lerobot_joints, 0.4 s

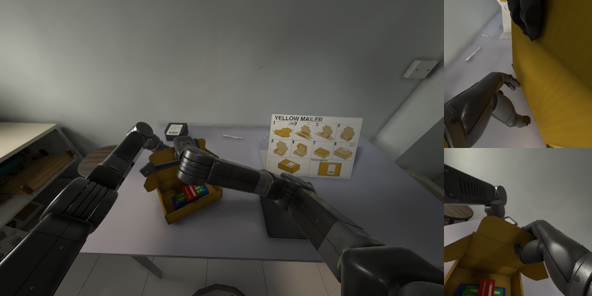R joints 62 15 -60 115 6 -92 65, 529 18 218, 43 13 -89, 90 4 43, 0, tips 16 50 119, 23 60 124, 7 63 125, -10 42 55, -22 42 51. L joints 77 2 -46 23 82 -89 -53, 588 49 77, -38 -2 -92, -26 96 9, 73, tips 15 -3 124, 23 -91 126, 6 -91 125, -9 -41 66, -21 -40 60. Torso joints 244. Base. Head -15 36. Camera 121 -22 592, 73 -20 -65, -25 -97 2
{"right_j1.pos": 62.4, "right_j2.pos": 15.5, "right_j3.pos": -60.4, "right_j4.pos": 114.9, "right_j5.pos": 6.5, "right_j6.pos": -92.1, "right_j7.pos": 65.2, "right_grip.pos": 0, "right_thumb_x.pos": 16.0, "right_thumb_y.pos": 49.9, "right_thumb_z.pos": 118.7, "right_index_x.pos": 23.1, "right_index_y.pos": 60.2, "right_index_z.pos": 124.0, "right_middle_x.pos": 6.8, "right_middle_y.pos": 63.0, "right_middle_z.pos": 124.8, "right_ring_x.pos": -10.4, "right_ring_y.pos": 42.3, "right_ring_z.pos": 55.0, "right_little_x.pos": -22.0, "right_little_y.pos": 41.5, "right_little_z.pos": 50.6, "left_j1.pos": 77.2, "left_j2.pos": 1.9, "left_j3.pos": -46.4, "left_j4.pos": 23.0, "left_j5.pos": 82.0, "left_j6.pos": -88.7, "left_j7.pos": -53.2, "left_grip.pos": 76, "left_thumb_x.pos": 14.8, "left_thumb_y.pos": -2.9, "left_thumb_z.pos": 124.4, "left_index_x.pos": 23.4, "left_index_y.pos": -90.8, "left_index_z.pos": 125.7, "left_middle_x.pos": 6.0, "left_middle_y.pos": -90.7, "left_middle_z.pos": 125.3, "left_ring_x.pos": -9.5, "left_ring_y.pos": -40.8, "left_ring_z.pos": 66.2, "left_little_x.pos": -20.9, "left_little_y.pos": -39.6, "left_little_z.pos": 59.6, "t1.pos": 244.3, "forward.pos": 0.0, "left.pos": 0.0, "turn_left.pos": 0.0, "pan.pos": -14.6, "tilt.pos": 35.6}

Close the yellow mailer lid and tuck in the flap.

{"right_j1.pos": 59.6, "right_j2.pos": 17.0, "right_j3.pos": -63.3, "right_j4.pos": 115.5, "right_j5.pos": -2.2, "right_j6.pos": -86.6, "right_j7.pos": 68.1, "right_grip.pos": 0, "right_thumb_x.pos": 19.2, "right_thumb_y.pos": 67.4, "right_thumb_z.pos": 108.5, "right_index_x.pos": 21.5, "right_index_y.pos": 49.2, "right_index_z.pos": 120.0, "right_middle_x.pos": 5.8, "right_middle_y.pos": 47.3, "right_middle_z.pos": 117.6, "right_ring_x.pos": -10.7, "right_ring_y.pos": 42.9, "right_ring_z.pos": 55.5, "right_little_x.pos": -21.6, "right_little_y.pos": 41.5, "right_little_z.pos": 50.6, "left_j1.pos": 77.3, "left_j2.pos": 1.7, "left_j3.pos": -46.4, "left_j4.pos": 22.5, "left_j5.pos": 81.9, "left_j6.pos": -88.7, "left_j7.pos": -53.5, "left_grip.pos": 76, "left_thumb_x.pos": 14.8, "left_thumb_y.pos": -2.7, "left_thumb_z.pos": 124.4, "left_index_x.pos": 24.4, "left_index_y.pos": -90.7, "left_index_z.pos": 125.9, "left_middle_x.pos": 5.9, "left_middle_y.pos": -90.1, "left_middle_z.pos": 125.4, "left_ring_x.pos": -9.5, "left_ring_y.pos": -40.8, "left_ring_z.pos": 66.4, "left_little_x.pos": -21.1, "left_little_y.pos": -39.6, "left_little_z.pos": 59.1, "t1.pos": 244.2, "forward.pos": -0.1, "left.pos": 0.0, "turn_left.pos": 0.0, "pan.pos": -14.5, "tilt.pos": 35.6}
